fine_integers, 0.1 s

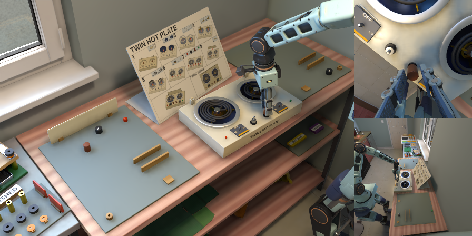R 337 297 102, -10 -14 -98, 84 -54 -1, 33. Base. Camera -356 1274 1085, 58 -47 -67, -64 -77 -1
33669,29702,10231,26780,14687,-2370,3325,0,0,0

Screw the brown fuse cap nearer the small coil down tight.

33766,29610,10231,23027,19823,-1816,3324,-1,17,0
